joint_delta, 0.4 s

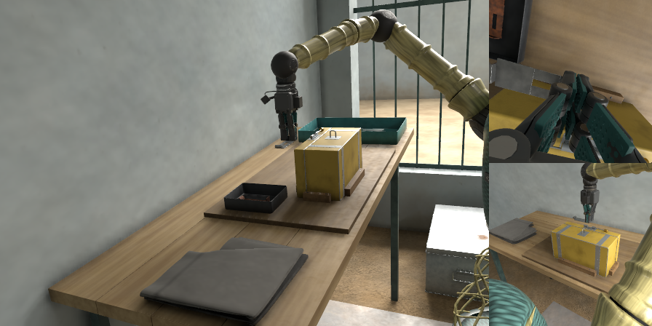R joints 142 31 42 93 -48 -77 65, 765 -204 192, 1 0 -100, -46 -89 0, 1. Torso joints 413. Base. Camera 885 1210 529, 3 -96 -28, -100 0 -10

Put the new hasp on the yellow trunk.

R586481445558564521782499 T499 B500500500
